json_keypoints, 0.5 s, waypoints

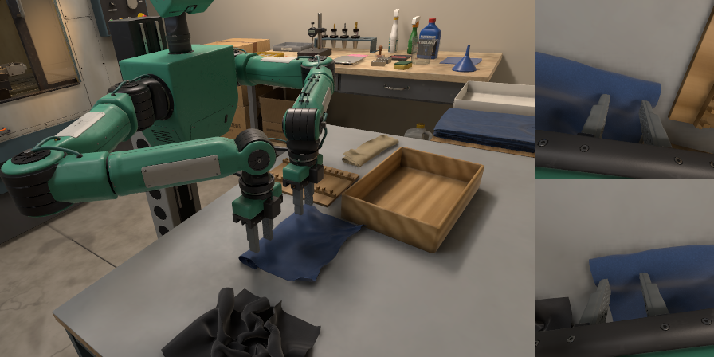R 535 -377 43, -1 -1 -100, 11 99 -1, 38. L 564 -214 43, 0 0 -100, 11 99 0, 39. Base. Camera 858 -877 514, -45 76 -48, 87 48 -6
{"right": {"points": [535.6, -376.5, 162.6, 531.7, -406.3, 42.8, 538.1, -348.3, 42.4]}, "left": {"points": [563.3, -214.1, 163.4, 566.8, -185.2, 43.3, 560.3, -243.7, 43.4]}, "base": [0.0, 0.0, 0.000]}

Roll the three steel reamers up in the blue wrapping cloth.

{"right": {"points": [530.2, -376.0, 148.8, 528.1, -406.2, 29.0, 534.4, -348.2, 28.5]}, "left": {"points": [559.4, -213.3, 149.9, 564.9, -185.0, 29.8, 558.4, -243.4, 30.1]}, "base": [-0.1, 0.2, 0.000]}
